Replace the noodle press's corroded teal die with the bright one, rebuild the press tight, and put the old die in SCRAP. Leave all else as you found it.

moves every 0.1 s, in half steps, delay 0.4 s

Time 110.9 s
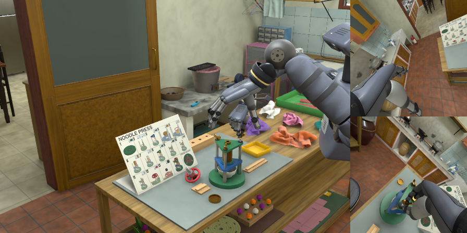C522 R569682650500600500437500422003t516535624i516560625m506545563r490543556l478542551e645611713 L536598486500600500597500474096t515512623i521394624m504394625r487393622l472396602e615598448

R570520555500544503500
R586544549500544503500
R584562538500540503500
R576578529500534500500
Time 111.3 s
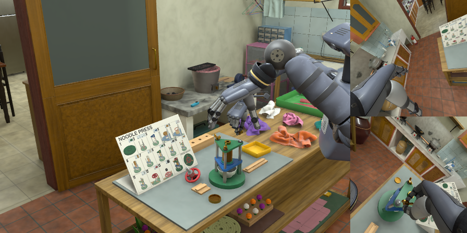C522 R568680654500600500430500428003t516534624i516560625m506545563r490543556l478542551e649611714 L536598486500600500597500474096t515512623i521394624m504394625r487393622l472396602e615598448

R568588520500528500500
R561594515501522501500
R553596512501516501500
R545598508501512501500
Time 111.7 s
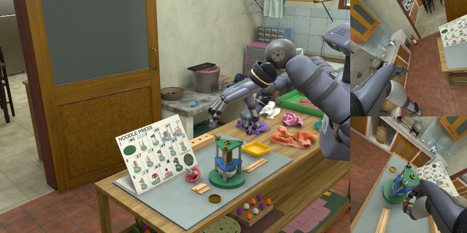C522 R585688665497600499411497455003t516535624i516560625m506545563r490543556l478542551e674621715 L536598487500600500597500474096t515512623i521394624m504394625r487393622l472396602e615597448

R535594504500510500500
R528586499500506500500e458516507 Le499500499
R521574497e464524502
R519570494e463528503
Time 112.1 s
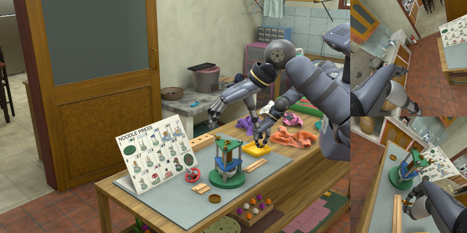C522 R599709669497600500404497472003t516535624i516560625m506545563r490543556l478542551e685625713 L536598486500600500597500474096t515512623i521394624m504394625r487393622l472396602e615598448

R514552495500502500500
R507534499
R503522500
R500514500
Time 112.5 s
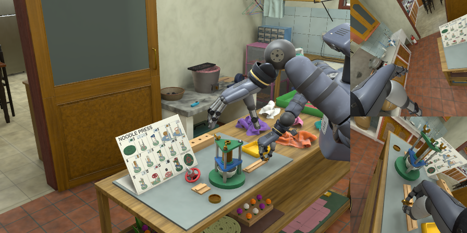C522 R605727669497600500403497476003t516534624i516560625m506545563r490543556l478542551e678628715 L536598486500600500597500474096t515512623i521394624m504394625r487393622l472396602e614598448

R500508500
hold
hold
hold
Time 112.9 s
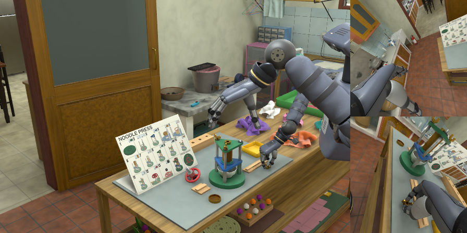C522 R607736669497600500403497477003t516534624i516560625m506545563r490543556l478542551e672632715 L536598487500600500597500474096t515512623i521394624m504394625r487393622l472396602e614598448

Rt501506499i500495499
Rt500501500i500499500
Rt500499500i500501500
Rt500497500i500502500
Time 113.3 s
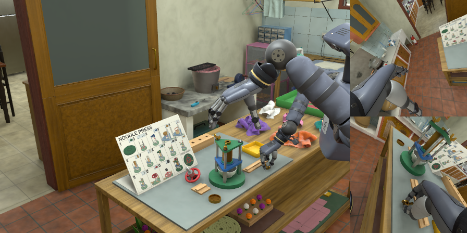C522 R607736669497600500403497477003t515535624i516560625m506545563r490543556l478542551e672632715 L536598486500600500597500474096t515512623i521394624m504394625r487393622l472396602e614598448

Rt500496500i500503500
hold
Rt500496500i500502499
Rt500495501
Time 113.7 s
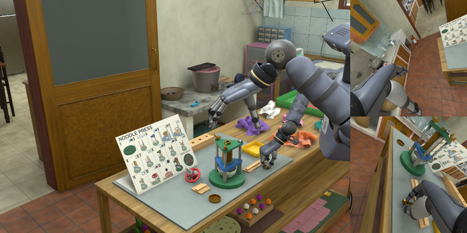C522 R607736668497600500403497477005t515534624i516562625m506545563r490543556l478542551e672632715 L536598486500600500597500474096t515512623i521394624m504394625r487393622l472396602e614598448

R501496501t500494501
R501480501i500499500
R501456501500498500500t500496501m500499502r500499501l500499501
R503430503500494500500t500499501i499500501m500499505r500500503
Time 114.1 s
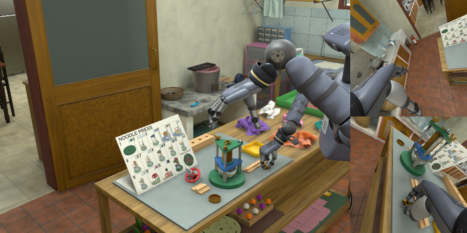C522 R607736668497600500403497477007t515533623i516564625m506545563r490543556l478542551e672632715 L536598486500600500597500474096t515512623i521394624m504394625r487393622l472396602e615598448

R497418503500490500500m500500505r500499504l501498505
R482424500500484500500m500500504r500497504l501499503
R472432498500480500500i500501500r500498506l501499506
R465434499500478500500m500498505r500500504
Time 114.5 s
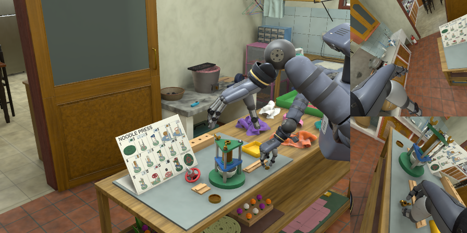C522 R607732669497600500403497477012t515528624i516565625m506545563r490543556l478542551e675630715 L536598487500600500597500474096t515512623i521394624m504394625r487393622l472396602e614598448

R455436494500474497500r500501503l501499504
R447434491500468497500r500500502l500500502
R435432490499464499500i500499500m500500502
R420428488499458499500m500501502
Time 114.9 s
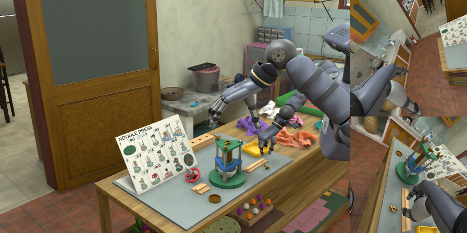C522 R604715669497600500406497466013t515527625i515566625m506544568r490540562l478540555e685624713 L536598486500600500597500474096t515512623i521394624m504394625r487393622l472396602e614598448

R408426483500454497500
R401430481501452499500
R398438481500450500500
R396444480499452499500
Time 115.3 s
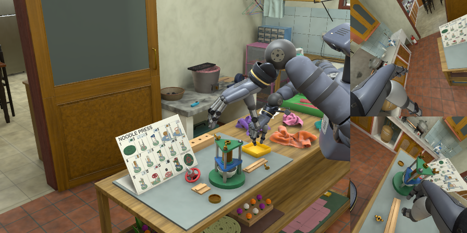C522 R592700668498600500416498446013t515527625i515567625m506542573r490541565l478539559e680624715 L536598486500600500597500474096t515512623i521394624m504394625r487393622l472396602e614598448

R401454478500456500500
R408468480500460500500
R420484482501468499500e395496460
R436498485503476500500
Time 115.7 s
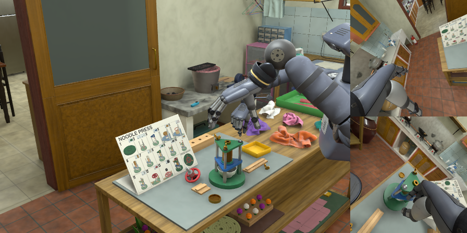C522 R571685664499600500441499419013t515527625i515566625m506543574r490540566l478539560e655625715 L536598487500600500597500474096t515512623i521394624m504394625r487393622l472396602e614598448

R454508490501484501500
R473512494
R487512498
R494506500501500501500
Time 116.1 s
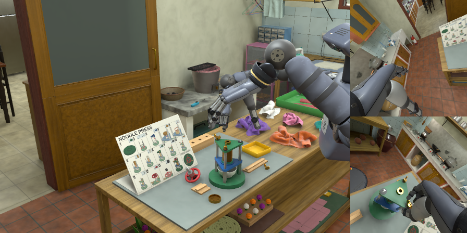C522 R550677659501600499469500405013t515527625i515566625m506543574r490540566l478539560e629625708 L536598486500600500597500474096t515512623i521394624m504394625r487393622l472396602e615598448

hold
R500500500500500500500
hold
hold
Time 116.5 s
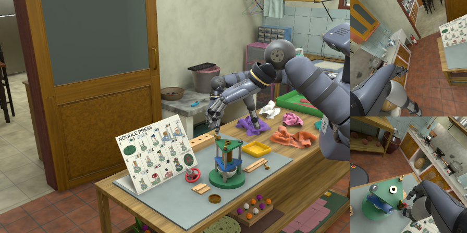C522 R543679658500600500476500403013t515527625i515566625m506543574r490540566l478539560e621626703 L536598486500600500597500474096t515512623i521394624m504394625r487393622l472396602e614598448

hold
hold
hold
hold
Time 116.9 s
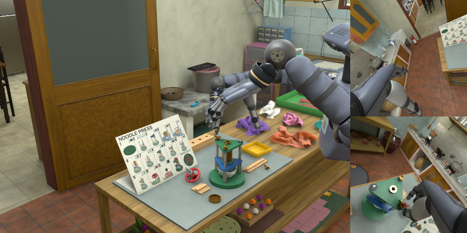C522 R543679658500600500476500403013t515527625i515566625m506543574r490540566l478539560e620626703 L536598486500600500597500474096t515512623i521394624m504394625r487393622l472396602e614598448

R503516500t501505499i500497499
R503532500t501509498i501493499m500500498r500500499l501500499
R501532501t500503499i500498500m500501500r500500501l501500500
R500524500500496500500t500505499i500496499m500500499r500500499l501500499
R500512500500472500500t499496501i499502501m500500501r500500501l500500501
R500504500500446500500t500496501e458500471
R499500499500434500500t500496501
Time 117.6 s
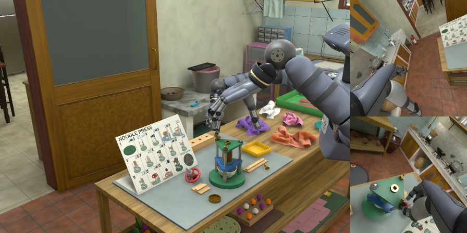C522 R543684658500600500476500403005t515533624i516562625m506543573r490540565l479539559e621628703 L536598486500600500597500474096t515512623i521394624m504394625r487393622l472396602e614598448

R499498499500432500500
R500500500500432500500
R500500500500432500500
R501500501501432499500i500499499e452494446
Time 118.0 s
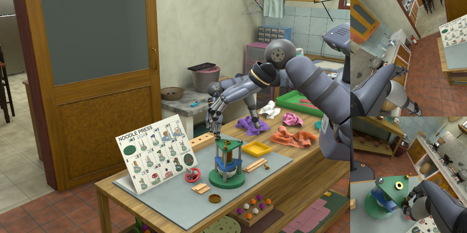C522 R543686658500600500497500400007t515531624i515564626m507543574r490540566l479539560e616629700 L536598487500600500597500474096t515512623i521394624m504394625r487393622l472396602e614598448

R503500500503432500500t496500499
R500500500501430501500t495501499i500498499
R500500500500436500500
R500500500500462500500i500498500
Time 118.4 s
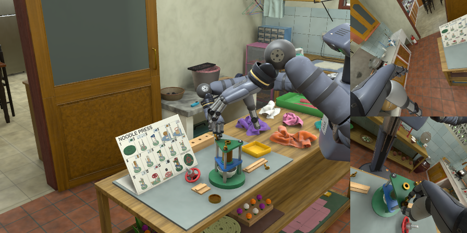C522 R543686658500600499547500412010t519529625i515566626m507543574r490540566l479539560e604630689 L536598486500600500597500474096t515512623i521394624m504394625r487393622l472396602e615598449

R500500500500486500500t500503499i501497499l500500499
Rt500507498i501493498m500500498r500500498l500500498
Rt501509498i502491498m500500497r500500497l501500497
R501498501501510499500t500504499i500496499m500500497r500500497e501492504
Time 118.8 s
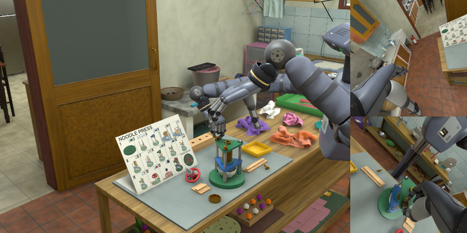C522 R543686658500600500584500446010t515529624i515564625m507544574r490540566l479539560e596629679 L536598486500600500597500474096t515512623i521394624m504394625r487393622l472396602e614598448

R500494500500550500500t500501500m500500497r500500497l501501497
R501488501501594501500i500499500m500500497r500500497
R503484503500614500500m500500497e574502587
R503484503499618501500t499496501i499504501m500499504r500500504l500499504e587494589
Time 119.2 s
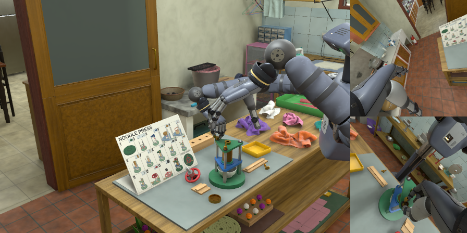C522 R543686658500600500587500451005t516533623i516561625m507544572r490540564l479539558e595629678 L536598487500600500597500474096t515512623i521394624m504394625r487393622l472396602e614598448

R501484501499618501500i499504501m500498504r500500505e596490584
R501484499499618501500e593486572
R500486497497606503500m499501502e584482556
R500488497497594503500e564468539
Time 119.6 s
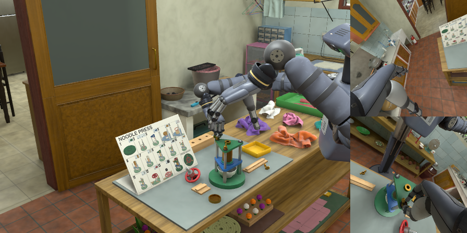C522 R543684658500600501546501411003t516534623i516560625m507544569r490540561l479540555e604629690 L536598486500600500597500474096t515512623i521394624m504394625r487393622l472396602e614598448

R500492500499586501500e549462526
R500496500499578501500
R500498497499572501500
R500498497499570501500
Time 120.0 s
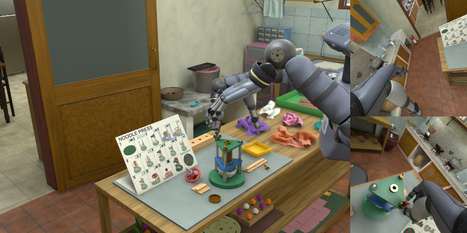C522 R543681658500600501463501407008t515530624i515563626m507542573r490540566l479539559e623625705 L536598486500600500597500474096t515512623i521394624m504394625r487393622l472396602e614598448

R501500499500570500500e505502503
R500500500500572500500e494532500
R499500501500574500500e486548494 Le500500500
R497500503500588500500e466554482
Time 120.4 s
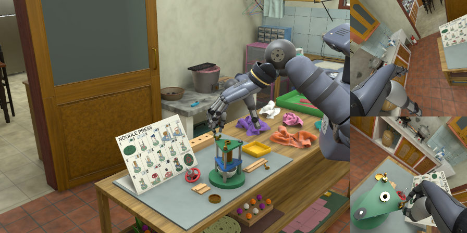C522 R543680658500600500416500445009t515530624i515564626m506543574r490540566l479539559e631618709 L536598487500600500597500474096t515512623i521394624m504394625r487393622l472396602e615598449

R497500503500606500500
R497504500500616500500
R497510497500616500500
R500520497503582500500
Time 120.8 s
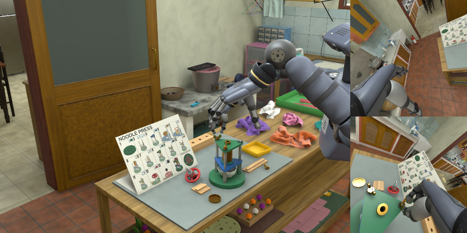C522 R543680658500600500400500496009t515530624i515564626m506543574r490540566l479539560e631623709 L536598486500600500597500474096t515512623i521394624m504394625r487393622l472396602e615598448

R501530499
R503526503501474499500
R503514503500422497500e556490542
R503502503499396499500e575480551
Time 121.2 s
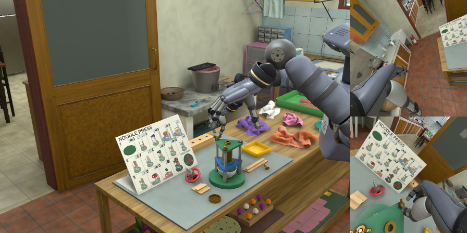C522 R543681658499600499430501572009t515530624i515564626m506543574r490540566l479539560e616630700 L536598486500600500597500474096t515512623i521394624m504394625r487393622l472396602e615598449

R503498500500390500500
R501498499500398500500
R499498501499410501500
R497498500499418501500
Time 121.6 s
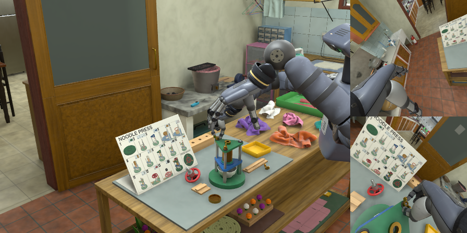C522 R543686658500600500422500562009t515530624i515564626m506543574r490540566l479539560e618632701 L536598486500600500597500474096t515512623i521394624m504394625r487393622l472396602e615598449

R500498500499424501500
R500498500499426501500
R500498500499426501500t499501500
R500500500500424500500i500498499
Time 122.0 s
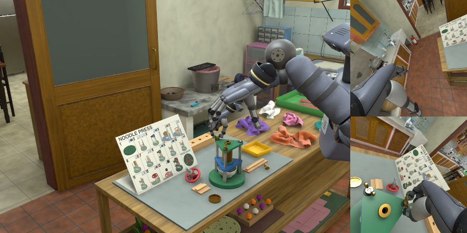C522 R543686658501600501400501491010t516529624i515565626m506543574r490540566l479539560e631629709 L536598486500600500597500474096t515512623i521394624m504394625r487393622l472396602e615598448

R500500500500420500500
R499500499500414500500
R500500500500404500500
R501498499500394500500
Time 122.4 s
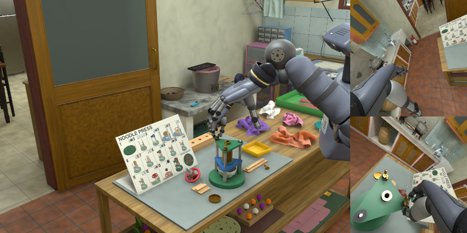C522 R543686658500600500421500439010t515529624i515565626m506543574r490540566l479539560e632629709 L536598487500600500597500474096t515512623i521394624m504394625r487393622l472396602e615598448

R501500499500388500500e409498434
R501498499500396500500t498501500
R500492500500474500500i500498500
R501488501501564499500e550494544
